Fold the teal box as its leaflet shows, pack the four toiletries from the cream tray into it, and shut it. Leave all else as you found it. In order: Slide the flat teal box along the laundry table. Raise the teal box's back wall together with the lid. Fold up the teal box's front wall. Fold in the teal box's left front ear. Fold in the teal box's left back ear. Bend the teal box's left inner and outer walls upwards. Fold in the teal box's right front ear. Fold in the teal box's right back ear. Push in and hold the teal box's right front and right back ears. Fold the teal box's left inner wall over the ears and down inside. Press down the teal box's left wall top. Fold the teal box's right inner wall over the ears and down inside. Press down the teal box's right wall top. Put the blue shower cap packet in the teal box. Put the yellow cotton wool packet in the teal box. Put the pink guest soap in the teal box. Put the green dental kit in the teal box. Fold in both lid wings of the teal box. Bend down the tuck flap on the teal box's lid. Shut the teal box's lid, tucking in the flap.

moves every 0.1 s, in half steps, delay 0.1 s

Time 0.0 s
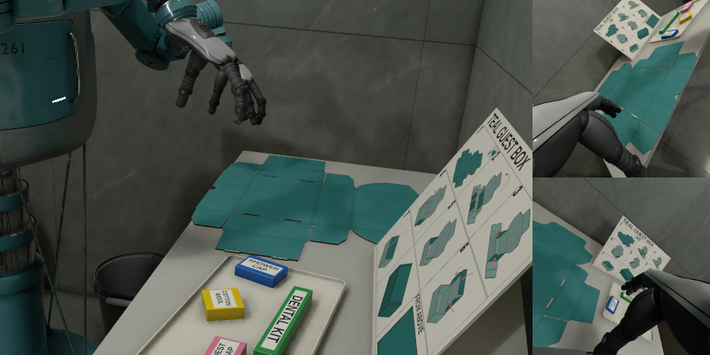C520 R483560486500600500585500447096t515488623i521606624m504606625e411520447 L489586578500600500415500553096t515512623i521394624m504394625e435564650

hold
B500500505
B499500517
B499500534
B498499549
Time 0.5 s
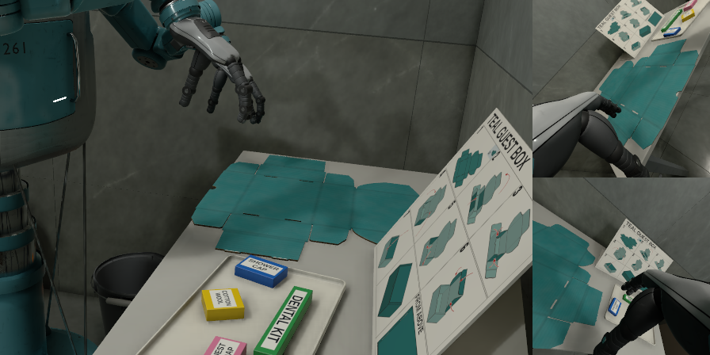C520 R485560488500600500586500449096t515488623i521606624m504606625e413520448 L489586581500600500414500551096t515512623i521394624m504394625e433564652

B498499560
B498499565
B498499566
B498500563
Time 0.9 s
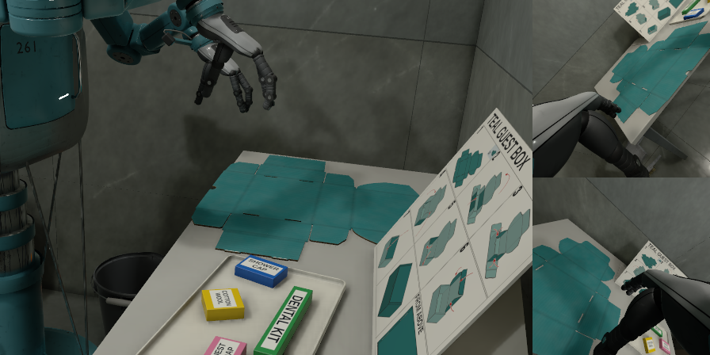C520 R494560513500600500594500467096t515488623i521606624m504606625e430520457 L480586605500600500406500533096t515512623i521394624m504394625e414564662

B498500554
B499500541
B499499526
hold
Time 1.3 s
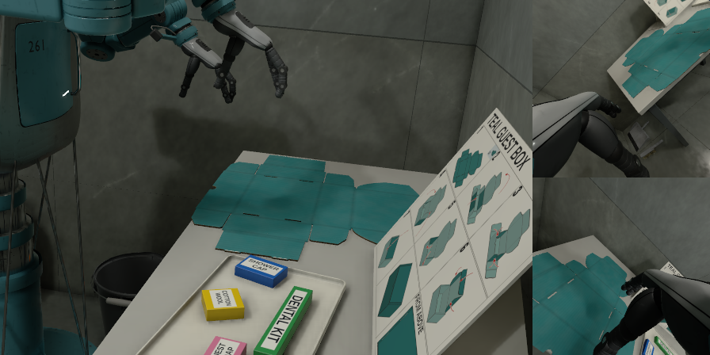C520 R498560533500600500598500482096t515488623i521606624m504606625e444520469 L470586621500600500402500518096t515512623i521394624m504394625e394564668

hold
hold
hold
hold
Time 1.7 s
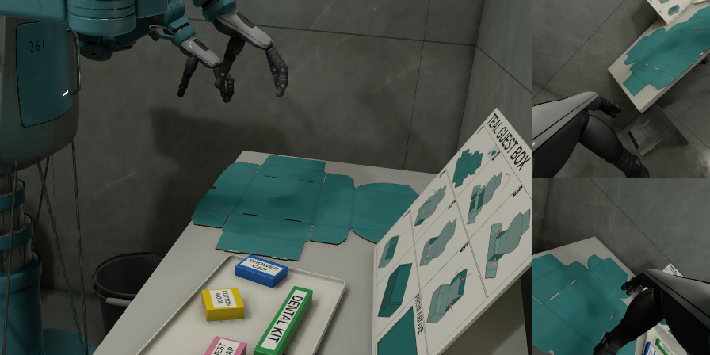C520 R498560533500600500598500482096t515488623i521606624m504606625e445520470 L469586622500600500402500518096t515512623i521394624m504394625e392564669

hold
E497500
E479499
E449497
E416495
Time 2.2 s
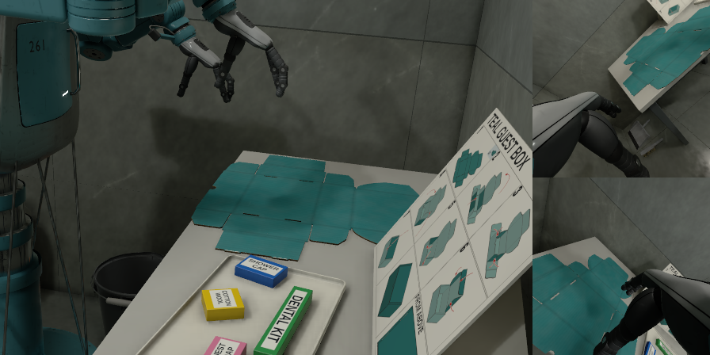C520 R498560534500600500598500482096t515488623i521606624m504606625e445520470 L469586622500600500402500518096t515512623i521394624m504394625e392564669

E392494
E386494
E399495
E430496
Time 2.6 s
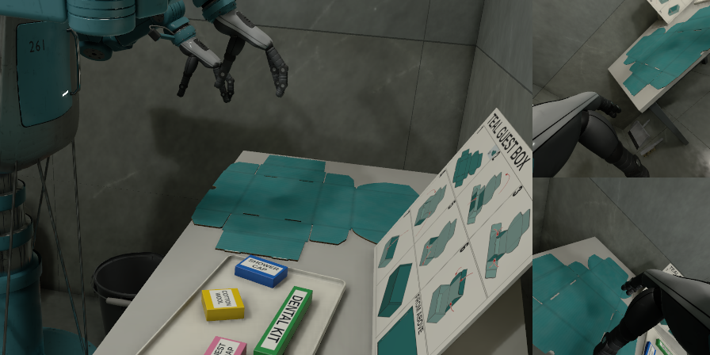C520 R498560534500600500598500482096t515488623i521606624m504606625e445520470 L469586622500600500402500518096t515512623i521394624m504394625e392564669

hold
hold
hold
hold
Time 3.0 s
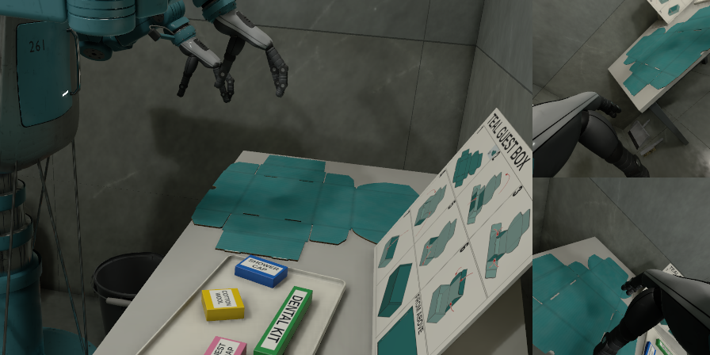C520 R498560534500600500598500482096t515488623i521606624m504606625e445520470 L469586622500600500402500518096t515512623i521394624m504394625e392564669

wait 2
R503502495498498501500 L505500496498498501500m500501500
R512516471489488499500t500502501i500499501m500499500 L534504481487490500500t500497501i500502501
R522532446480478498500t500511503i500493502m500496501 L566508464478484497500t500489503i500507502m500504501
R528542432477472499500t500504501i500496501m500495500 L584510454472480497500t500496501i500504501m500505500
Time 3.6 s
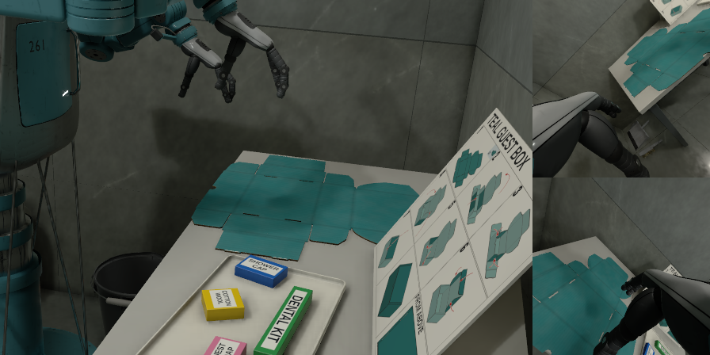C520 R499561531500600497599499486096t515488623i521605624m504606625e444521469 L472586620500600496401500515096t515512623i521395624m504394625e395565668

R528542430476472497500t500505501i500494501 L584510454472478497500t500495501i500505501m500503500
R526542432476472497500i500497500m500496500 L584510454472478497500t500484502i500512502m500506500
R526542432476472497500t500503500i500496500m500496500 L583510452470478497500t500498500i500504500m500503500
R528542430474472498500i500497500m500495500e485502467 L583512452470478497500t500500499i500501499m500504500
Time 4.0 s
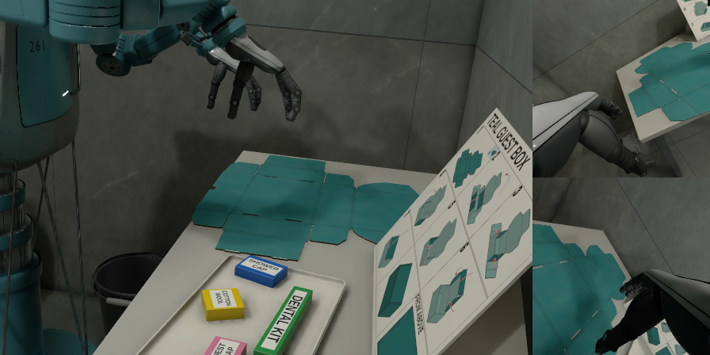C520 R505570516504598480600497507089t515495625i521598626m504601625e441523460 L489588610504597477400504499085t515502626i521403626m504399626e408572659

R528542430474472498500t500502500i500497500m500496500 L583512452470476497500i500498498m500504499
R526540432477472499500t500502500i500497500m500495500 L582512454472476497500t500501499i500501499m500504500
R526542432477470499500t500502500i500497500m500495500 L582512454472478497500t500498499i500504500m500505500
R526542431476470497500t500502500i500497500m500495500 L583512452472478497500t500497500i500505500m500505500
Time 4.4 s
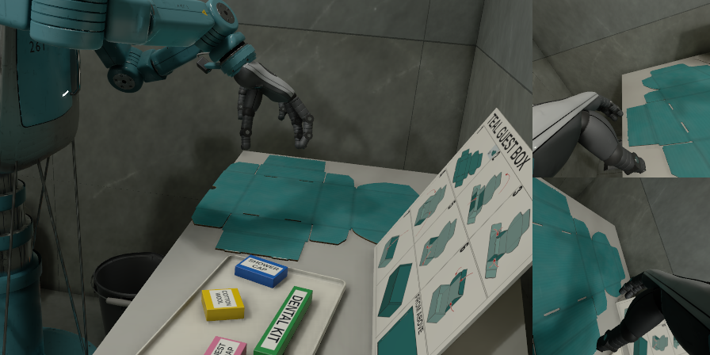C520 R510578503510593465597499525083t515498625i521594626m504596626e438524454 L505590600509591459401503484081t515501625i521406625m504404625e419579645

R526542431476472497500t500505500i500497500m500495500 L583514452472476497500t500496500i500505500m500505500
R526542431476472497500t500508500i500497500m500495500 L581514452471476495500t500495500i500505500m500505500
R526544431476472497500t500509500i500495500m500495500e488506483 L581514452469476495500i500505500m500505500
R525542429474472498500t500507500i500497500m500495500 L581514452470476497500t500496500i500505500m500505500
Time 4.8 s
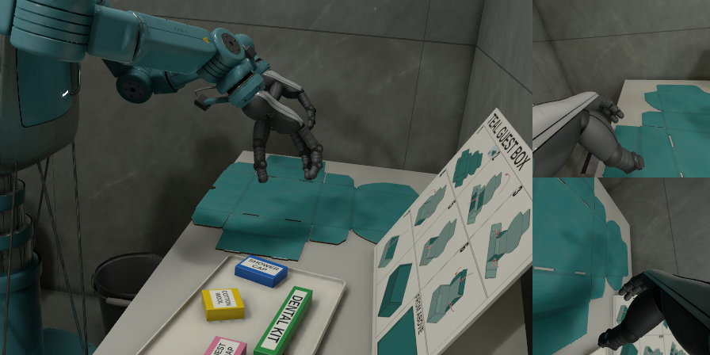C520 R517588486521585451588505547071t515504625i521590626m504589626e435527449 L525593588520579442406499466071t515497625i521412625m504411625e428582630

R525538435476474497500t500501500i500497500m500496500 L576512454474478498500t500496500m500505500
R514526460487484498500t500501500i500497500 L548508472484486497500t500496500
R506508485496494499500 L516504491493494498500t500496500i500503500
R500500500i500497500 L501502502t500489500i500508500m500504500
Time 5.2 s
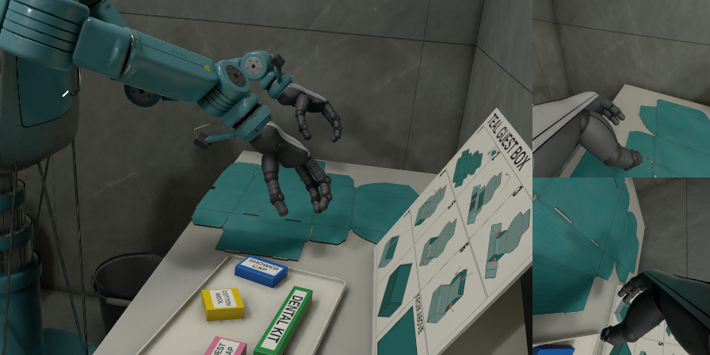C520 R522595473531576444579512560062t515509625i521587626m504584626e433529446 L540594579529568433411493455061t515493624i521416625m504416625e435580617

Ri500499500m500498500 Lt500499500i501500500m499500500
Rt500510499i500494499m500495499 Lt500501500i500498500m500499500
Rt500499500i500499500m500500499 L500504500i500496500
R499512503t500503500i500497500m500499500e490550495 L501514502e498514486
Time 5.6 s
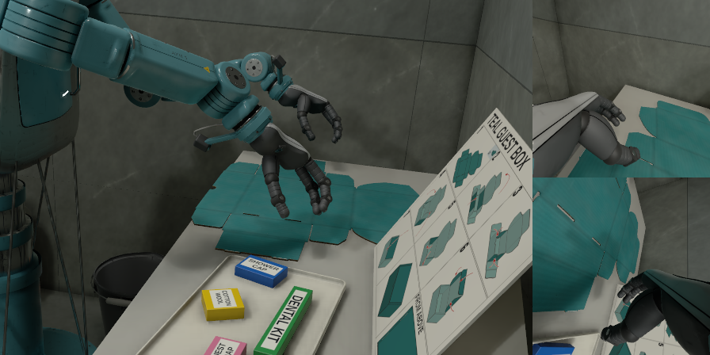C520 R522595473532576443579512561056t515511625i521583626m504582625e433529446 L541595579530567432412493454054t515488625i522419625m504418625e435580616

R501530504t500496499i500502500m500503500e482604491 L501530502e498534473
R499542498501500502500e479626494 L499540498e499548471
R501532496t500498500m500501500e480614502 L499530498e500544475
Rt500499500e482588510 L500512500e501526477
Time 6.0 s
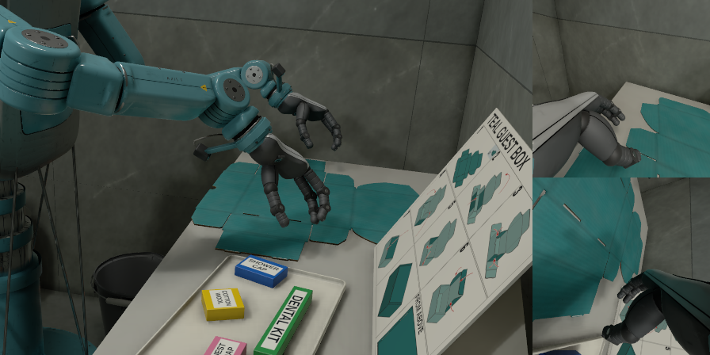C520 R522601473532577444578512561056t515511624i521582625m504583625e430546445 L541600579530567432412493454057t515489625i521418625m504417625e434586612

Re487550513 Le501508485
R500496500 L500498500
R500500500499500498500
R500502500
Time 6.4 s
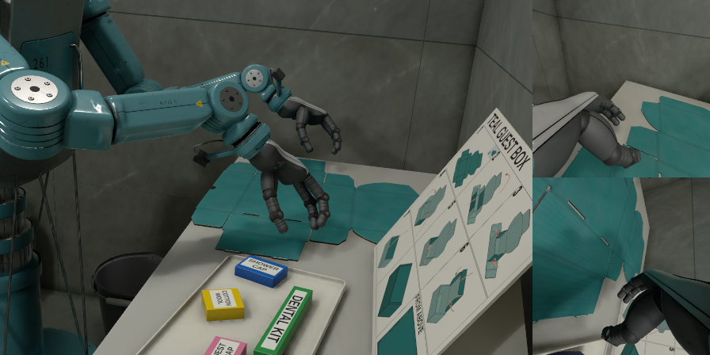C520 R522602473532576444578512561057t515511624i521583625m504583625e427558447 L541601579531567432412493454057t515489625i521418625m504417625e435590609

hold
L500500500e502498520
Le505494549
Le509488565
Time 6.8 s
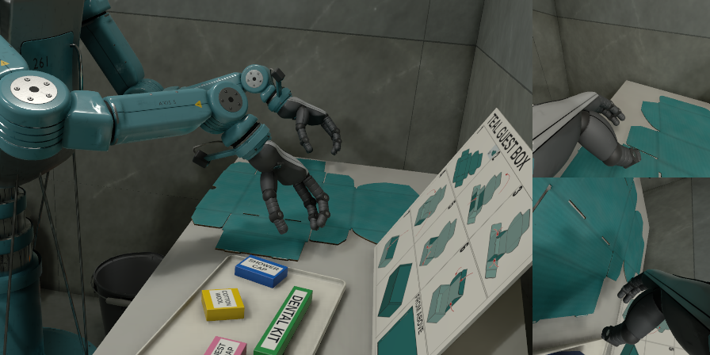C520 R522602473532576444578512561057t515510624i521583625m504583625e427558447 L541602579530567432412493454057t515489625i521418625m504417625e435590611

Le512482568
Le514476567
Le514472563
Le517468558
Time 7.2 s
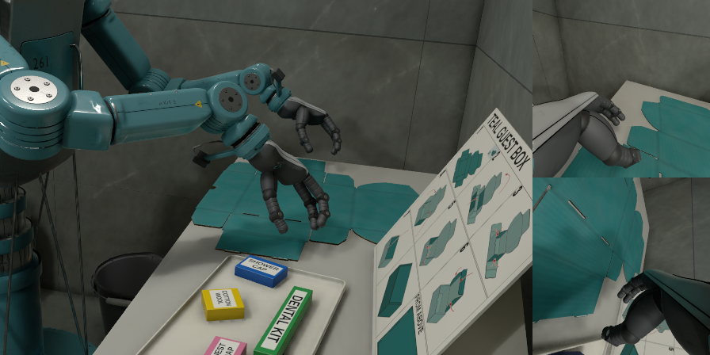C520 R522602473532576444578512561057t515510624i521583625m504583625e427558447 L540602579531567432412493453057t515489625i521418625m504417625e437586624

Le512474542
hold
hold
hold
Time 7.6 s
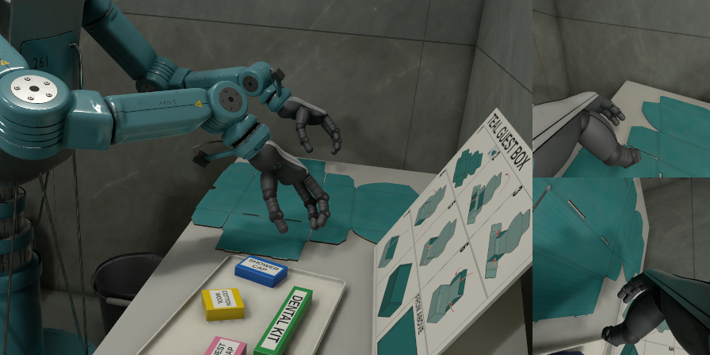C520 R522602473532576444578512561057t515510624i521583625m504583625e427558447 L541602579531567432412493453057t515489625i521418625m504417625e439581633

hold
Re499508504
Re494528515
R501500502e489544525
Re489548531
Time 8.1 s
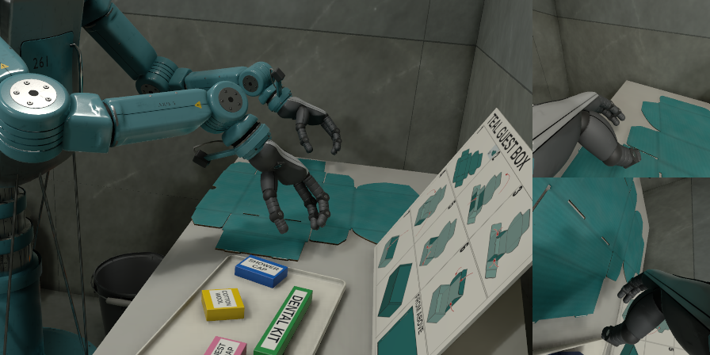C520 R522602473532576444578512561057t515510624i521583625m504583625e427560448 L541602579530567432412493454057t515489625i521418625m504417625e439581633

Re488546535
Re489546537
Re489544544
Re490542547
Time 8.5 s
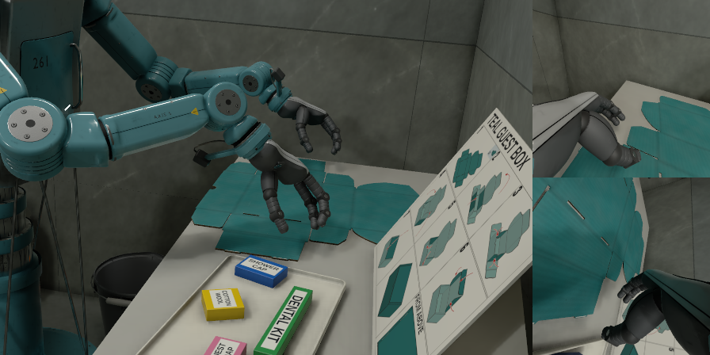C520 R522602473532576444578512561057t515510624i521583625m504583625e424570455 L541602579530567432412493454057t515489625i521418625m504417625e439581633

Re492536551
Re492534553
Re496522539
R500502500
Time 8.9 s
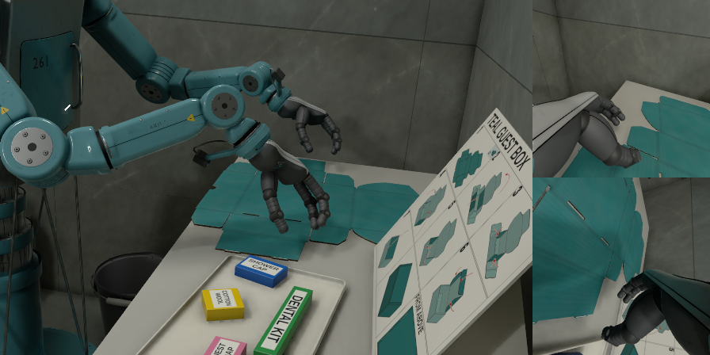C520 R522602473532576444578512561057t515510624i521583625m504583625e422578466 L541601579530567432412493454057t515489625i521418625m504417625e439581633

hold
hold
R496522501 L496524501
R494544502 L494544502
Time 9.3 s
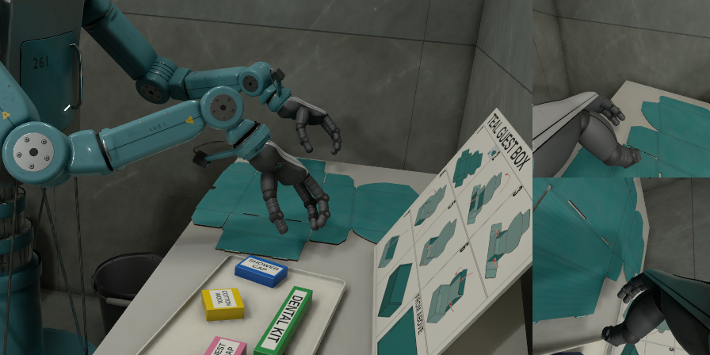C520 R522602473532576444578512561057t515510624i521583625m504583625e422579468 L541602579530567432412493454057t515489625i521418625m504417625e439581633

R494550502498500501500 L492550502
R490540503 L488538502
R473524507 L466524507
R453508509500498500500 L447506511500498500500
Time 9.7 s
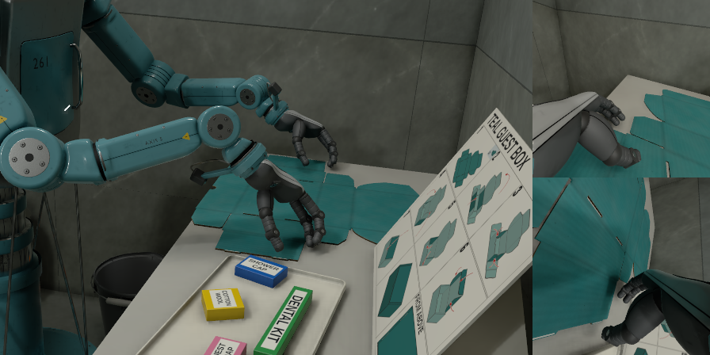C520 R520611473532576443578512561057t515510624i521583625m504583625e419582469 L539611580530567432412493454057t515489625i521418625m504417625e436584632

R440506511 L433504514e446516534
R439506512501498502500i502500500 L431504514501498502500m499501500e444514535
R439506512 L431504514501498502500m498501500e443512531
R438506510499498503500 L430504512501496502500e442512529
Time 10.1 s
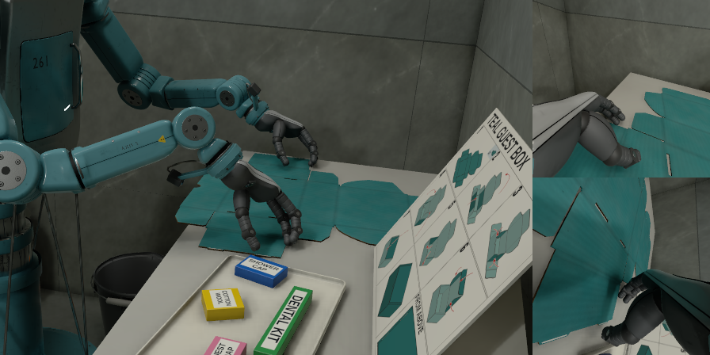C520 R510611476534576444578511562058t515510624i520583625m504583625e410587466 L526611582532567432412494453058t515489625i521418625m505416625e426587638

R439506512499496503500i503499500 L428504513
R442506510 L435506513m499502500
R462506506i503498500 L459504509499498503500
Ri502498501 L484504503m498502500
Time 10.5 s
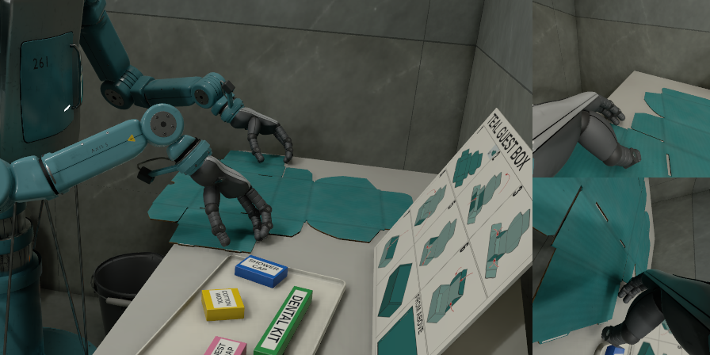C520 R498611478535575444577511563058t515511624i521584625m504583625e400591463 L512611585533567433413494451058t515489625i521418625m504416625e414589644

hold
hold
R504498505499496504500 L506498500499500504500
R509488516501492502500t500499500i502500500m500502500 L520490502496502508500t500501500i500498500m499500501
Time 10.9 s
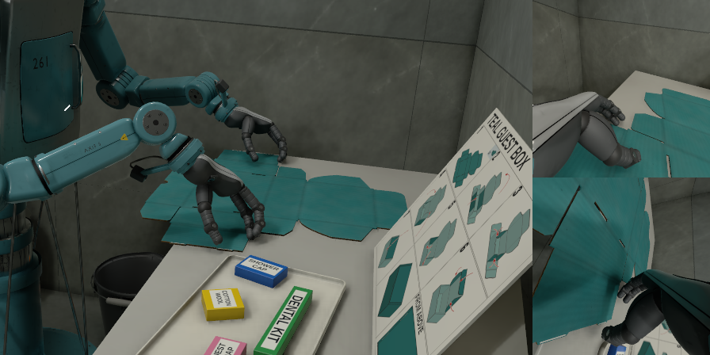C520 R496611478535575445577511563057t515511624i521583626m504583625e399592463 L511611585534566433413494450057t515489625i521418625m504417625e412589644

R512478538501486497500 L536482507491504511500m500498501
R509470560503478495500t500498500i499503499m500502500 L550478511485504518500t500502500i500497500m501497500
R498472577504472492500 L559474514480504523500t500503500i500497500m501497500
R484480585503468491500t500498500i498503500m500502500 L564474517478506524500i500498500
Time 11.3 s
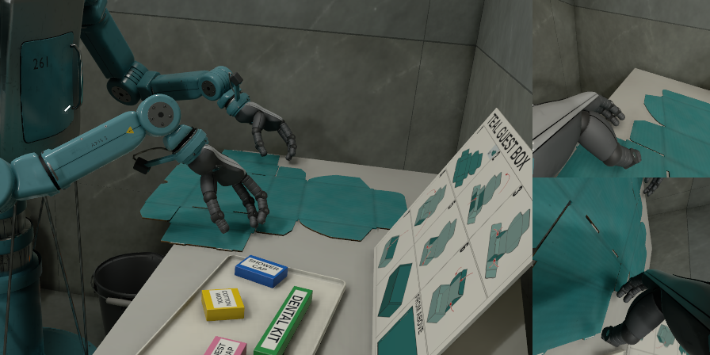C520 R498607486541576449570509571059t515510624i523583626m504584625e402591464 L517608586527564428413483453059t515490625i521416625m503416626e420586646

R463492588503468491500t500498500 L556478515476506525500t500504500i500497500m500497500
R446500587504468492500t500498500i500502500m500502500e461516509 L543482509477506526500
R437506584506468492500t500498500i500502500m500502500 L527486504477506526500t500504500i500497500m500496500
R437508584506468492500t500498500i500502500m500502500 L515488499477508526500
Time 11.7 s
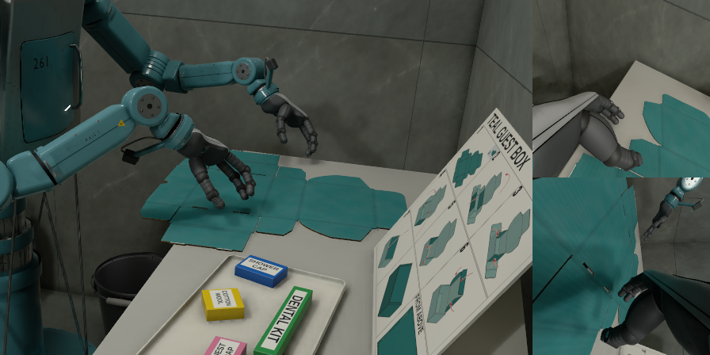C520 R492605505557573462552503585064t515508624i521586625m504586625e398593466 L528603589512555418417460461067t515494625i521412625m504413626e434579645

R437510584504470492500t500497500i500502500m500502500 L508492498477508526500t500503500i500497500m500496500
R437508584503470491500i500502500m500502500 L507494496477506526500t500503500i500497500
R436508582505470490500t500498500i500502500m500502500 L505494496477506526500t500504500i500496500m500496500
R439512577504470492500t500498500i500502500m500502500 L505494496477506526500
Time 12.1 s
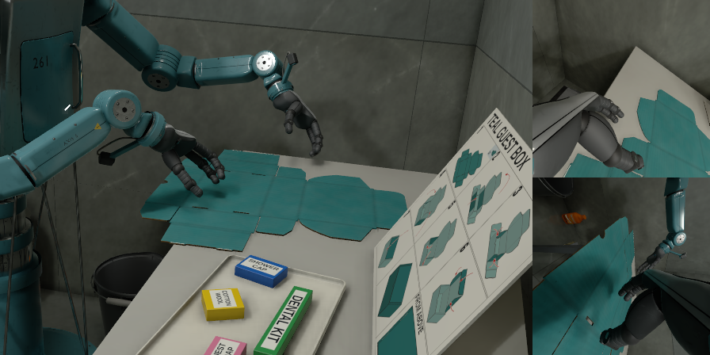C520 R480606521567571477534499594068t515505624i521588625m504588625e389595467 L530600588499543410424441473073t515497625i521410626m504409626e441575641

R448522565504474494500 L505494496477506526500t500503500i500497500m500496500
R461530553503480495500 L505494496477506526500t500503500i500497500
R476536531501488497500 L505494496476506525500t500503500i500496500m500497500
R490538514502494499500 L505494496478506524500
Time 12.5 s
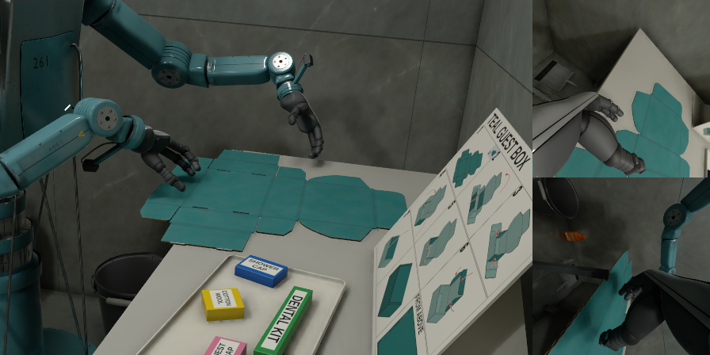C520 R468610538574567494514494599072t515504624i521590625m504590625e384597467 L531598587487523404438422490082t515502625i521405626m504405626e448571636

R497534503 L503498497486504515500
R498530501
R500518500
Rt502500500
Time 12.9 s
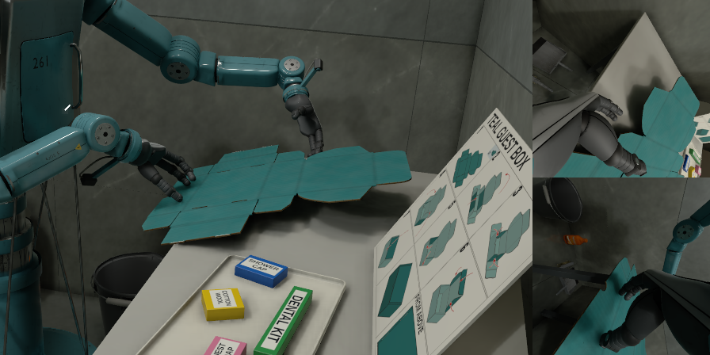C520 R466617540575566496511494599073t513503624i521590625m504590625e381597467 L531597586482511402447415500086t515504625i522402626m504403626e453567632

Rt503500500
L500500500
R500500500t503500501 L498500494
L491502467498502501500
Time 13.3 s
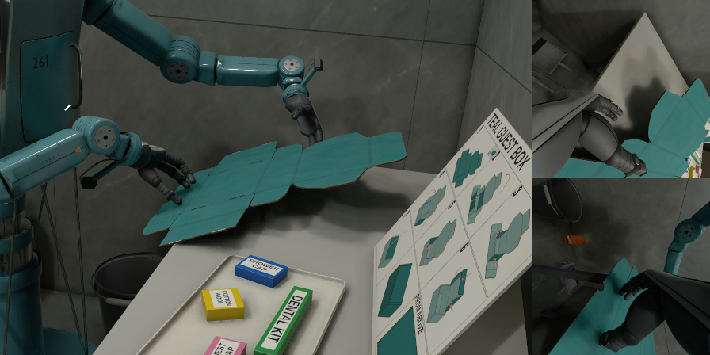C520 R466618540575566496511494599073t514503624i521590625m504590625e381597467 L531597586482511402447415500086t515504625i522402626m504403626e453567633

Rt502501501 L484502438496506499500
L481502424495506497500
R500498500 L480504420495506497500
R504484501 L481504422496506499500
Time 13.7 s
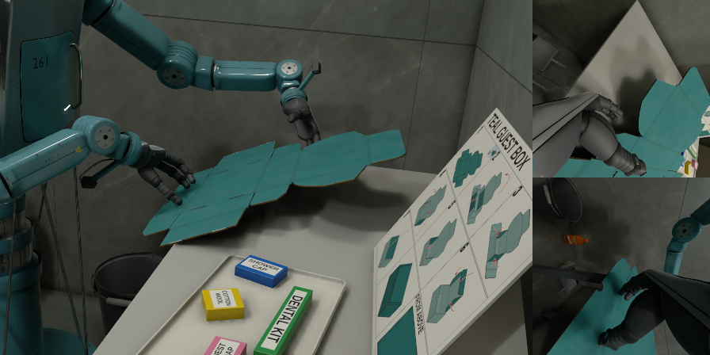C520 R466618540575567496511494599073t515503625i521590625m504590625e381597467 L528597575479509403446416504086t515504625i522402626m504403626e451571629

R508466499 L480504427496506499500
R514460498t500501499 L487502454
R522462497t499500499 L496500482
R542470495498502501500e541496510
